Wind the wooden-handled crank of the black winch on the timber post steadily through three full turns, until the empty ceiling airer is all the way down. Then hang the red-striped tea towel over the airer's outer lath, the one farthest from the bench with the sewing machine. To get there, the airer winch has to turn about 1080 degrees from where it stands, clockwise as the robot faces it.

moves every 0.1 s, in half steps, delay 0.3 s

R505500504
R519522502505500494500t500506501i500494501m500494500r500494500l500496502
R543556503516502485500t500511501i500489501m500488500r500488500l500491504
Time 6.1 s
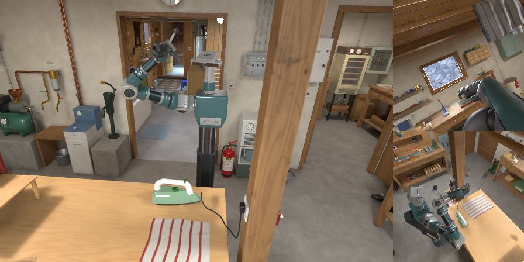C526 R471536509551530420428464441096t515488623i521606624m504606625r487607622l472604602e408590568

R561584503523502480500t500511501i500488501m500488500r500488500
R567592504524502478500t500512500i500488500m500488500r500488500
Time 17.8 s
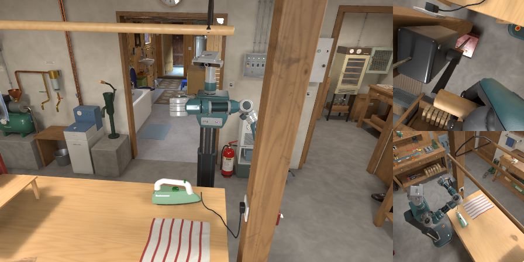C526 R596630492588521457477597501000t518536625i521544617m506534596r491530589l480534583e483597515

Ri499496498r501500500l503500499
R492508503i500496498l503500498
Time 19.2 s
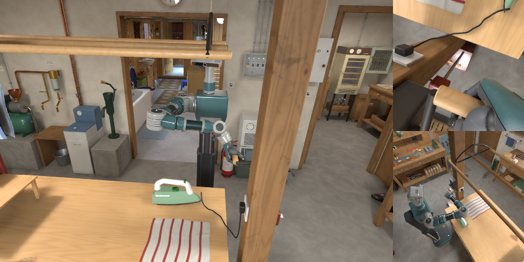C526 R568663493588522457476597501000t518541624i520549619m506535596r491531590l482534582e454616517

R610558498e604540488
R620534496e611524491
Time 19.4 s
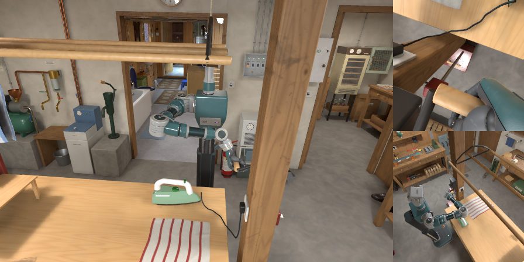C526 R572673493588522457476597501000t518541624i520549620m506535597r491531590l482534582e458623515

R627506495e612524499
R630480494e614534508
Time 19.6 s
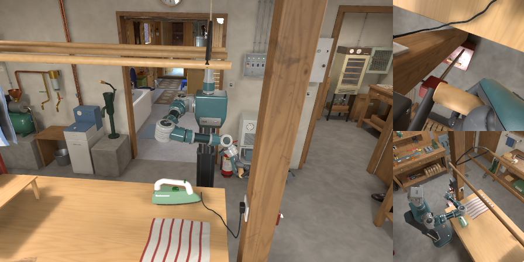C526 R580681493588521457477597500000t518541624i520549620m506535597r491531590l482534582e465630514

R621452494506500505500e608532515
R602434496e600500513
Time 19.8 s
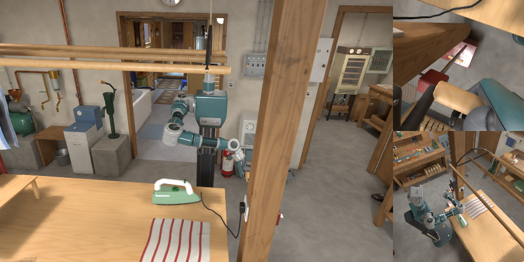C526 R591686492588520457478598499000t518541624i520549620m506535597r491531590l482534582e475634513

R582424500
R570410498
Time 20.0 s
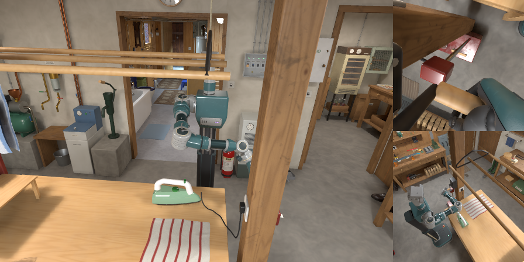C526 R604684491588518457480598498000t517542624i520550620m506536597r491531590l482534582e485640514

R554400499
R537394502e545412499
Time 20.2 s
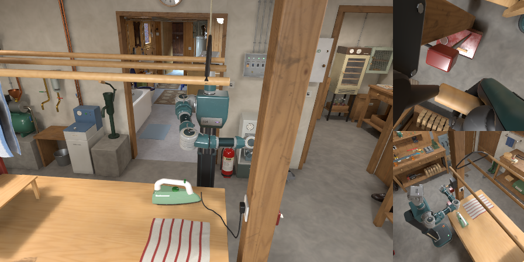C526 R613677490588520457478598499000t517542624i520550620m506536597r491531590l482534582e495641515

R516390503e518392495
R494386504i500487493r499499499e495388496
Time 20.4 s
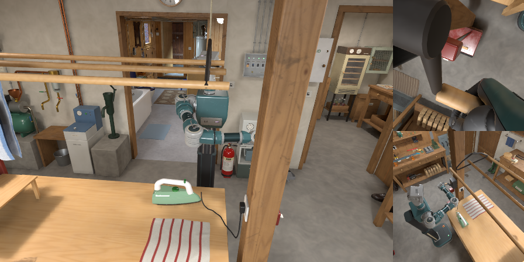C526 R619668490588521457477597500000t517542624i520550620m506536597r491531590l482534582e502636516

R469392505r499499498e475396497
R446400505r499499497e450400498
